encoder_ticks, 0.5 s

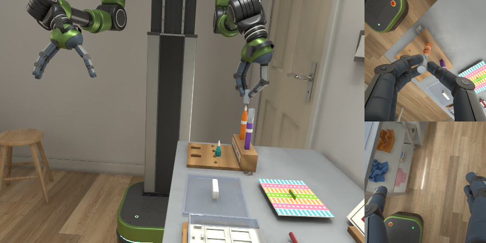R joints 23 6 91 52 -95 50, 582 -285 223, 54 13 -83, 19 -98 -3, 126, tips 0 -75 146, 12 74 147, -12 74 147. L joints -1 13 85 -24 -73 -135, 585 246 197, -7 -6 -100, 74 67 -10, 5, tips 0 10 145, 12 -12 146, -12 -12 146. Torso joints 830. Base. Camera 1399 35 330, -96 3 -28, 1 100 6
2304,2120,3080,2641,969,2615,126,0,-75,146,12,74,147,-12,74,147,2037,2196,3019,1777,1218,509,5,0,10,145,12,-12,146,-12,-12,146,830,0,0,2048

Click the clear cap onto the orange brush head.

2304,2120,3080,2641,969,2615,126,0,-75,146,12,74,147,-12,74,147,2038,2176,3037,1767,1249,523,0,0,-5,138,12,0,141,-12,2,140,830,0,0,2048
